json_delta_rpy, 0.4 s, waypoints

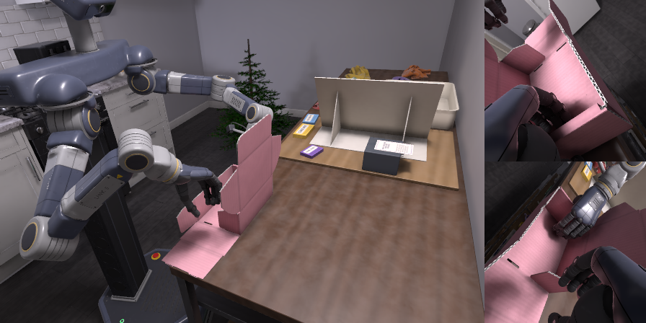R 425 -291 123, 25 -11 -96, 40 92 0, 35, tips 15 22 124, 21 72 125, 4 72 125, -13 73 122, -27 75 109. L 510 -59 21, 10 3 -99, 29 95 5, 46, tips 15 -16 124, 21 -77 125, 4 -77 125, -13 -78 121, -27 -80 109. Base. Camera 656 -870 587, -18 85 -49, 98 16 -8

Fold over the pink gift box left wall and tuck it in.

{"right": {"position": {"x": 18.1, "y": 14.0, "z": -0.3}, "rotation": {"roll": -0.4, "pitch": 0.1, "yaw": 2.8}, "thumb": {"thumb_x": -0.2, "thumb_y": 0.1, "thumb_z": 0.0}, "index": {"index_x": 0.4, "index_y": -0.8, "index_z": -0.2}, "middle": {"middle_x": 0.0, "middle_y": 0.1, "middle_z": 0.0}, "ring": {"ring_x": 0.0, "ring_y": -0.4, "ring_z": 0.2}, "little": {"little_x": -0.5, "little_y": -0.4, "little_z": -0.1}}, "left": {"position": {"x": 8.3, "y": 18.5, "z": -1.4}, "rotation": {"roll": 0.1, "pitch": 0.1, "yaw": 2.7}, "grip": 0.47, "thumb": {"thumb_x": 0.4, "thumb_y": 0.1, "thumb_z": -0.3}, "index": {"index_x": 0.0, "index_y": 0.2, "index_z": 0.0}, "middle": {"middle_x": 0.0, "middle_y": -1.0, "middle_z": 0.0}, "ring": {"ring_x": 0.0, "ring_y": -0.8, "ring_z": -0.1}, "little": {"little_x": 0.0, "little_y": -0.1, "little_z": 0.0}}, "base": {"forward": -5.0, "left": 5.3, "turn_left": -2.3}}
